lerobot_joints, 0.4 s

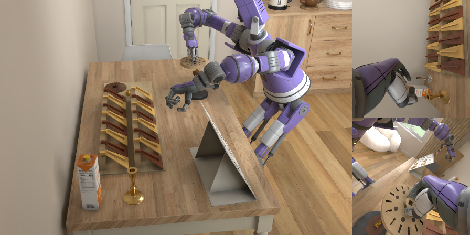R joints 149 85 -100 127 -56 72 144, 360 -226 264, 0 0 -100, 20 98 0, 24, tips 16 27 124, 23 66 125, 7 66 125, -10 42 56. L joints 147 42 -126 43 -36 42 95, 752 395 333, 56 30 -78, -56 83 -8, 9, tips 17 -29 107, 18 -64 107, 6 -43 75, -10 -40 66. Torso joints 359. Base. Camera 1340 1729 1147, -35 -79 -50, -91 41 1
{"right_j1.pos": 148.6, "right_j2.pos": 85.2, "right_j3.pos": -99.9, "right_j4.pos": 127.2, "right_j5.pos": -56.4, "right_j6.pos": 72.1, "right_j7.pos": 143.5, "right_grip.pos": 25, "right_thumb_x.pos": 15.6, "right_thumb_y.pos": 26.8, "right_thumb_z.pos": 124.2, "right_index_x.pos": 23.5, "right_index_y.pos": 66.0, "right_index_z.pos": 125.0, "right_middle_x.pos": 6.6, "right_middle_y.pos": 66.0, "right_middle_z.pos": 125.4, "right_ring_x.pos": -9.9, "right_ring_y.pos": 42.3, "right_ring_z.pos": 56.2, "left_j1.pos": 146.8, "left_j2.pos": 41.7, "left_j3.pos": -125.7, "left_j4.pos": 42.7, "left_j5.pos": -36.0, "left_j6.pos": 42.5, "left_j7.pos": 95.4, "left_grip.pos": 10, "left_thumb_x.pos": 17.3, "left_thumb_y.pos": -29.5, "left_thumb_z.pos": 106.5, "left_index_x.pos": 17.8, "left_index_y.pos": -64.5, "left_index_z.pos": 107.4, "left_middle_x.pos": 6.2, "left_middle_y.pos": -43.5, "left_middle_z.pos": 74.6, "left_ring_x.pos": -9.6, "left_ring_y.pos": -40.0, "left_ring_z.pos": 66.0, "t1.pos": 358.7, "forward.pos": 0.0, "left.pos": 0.0, "turn_left.pos": 0.0}

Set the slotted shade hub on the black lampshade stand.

{"right_j1.pos": 149.2, "right_j2.pos": 97.3, "right_j3.pos": -97.1, "right_j4.pos": 131.4, "right_j5.pos": -55.8, "right_j6.pos": 77.6, "right_j7.pos": 141.8, "right_grip.pos": 10, "right_thumb_x.pos": 16.5, "right_thumb_y.pos": 39.9, "right_thumb_z.pos": 121.0, "right_index_x.pos": 22.7, "right_index_y.pos": 60.0, "right_index_z.pos": 123.9, "right_middle_x.pos": 6.3, "right_middle_y.pos": 58.9, "right_middle_z.pos": 123.0, "right_ring_x.pos": -9.9, "right_ring_y.pos": 41.5, "right_ring_z.pos": 56.6, "left_j1.pos": 146.5, "left_j2.pos": 41.6, "left_j3.pos": -125.5, "left_j4.pos": 42.3, "left_j5.pos": -35.8, "left_j6.pos": 42.6, "left_j7.pos": 95.2, "left_grip.pos": 10, "left_thumb_x.pos": 17.3, "left_thumb_y.pos": -29.4, "left_thumb_z.pos": 106.6, "left_index_x.pos": 17.6, "left_index_y.pos": -64.1, "left_index_z.pos": 107.6, "left_middle_x.pos": 6.1, "left_middle_y.pos": -43.4, "left_middle_z.pos": 74.6, "left_ring_x.pos": -9.5, "left_ring_y.pos": -40.0, "left_ring_z.pos": 65.6, "t1.pos": 358.7, "forward.pos": 0.0, "left.pos": 0.2, "turn_left.pos": 0.0}
